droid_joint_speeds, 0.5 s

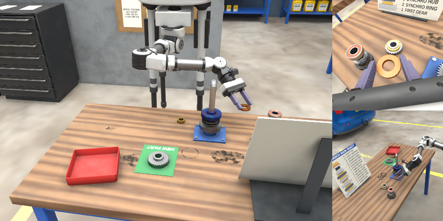R joints 21 95 -93 123 -141 62 75, 680 389 120, 60 56 -57, 69 -73 1, 52. Torso joints 528. Base. Camera 1751 242 726, -84 -16 -52, -18 98 -2

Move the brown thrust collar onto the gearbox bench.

[-0.10, -0.29, -0.32, -0.10, -0.47, -0.05, 0.13, 0.61, 0.002, 0.000, 0.000, 0.000]
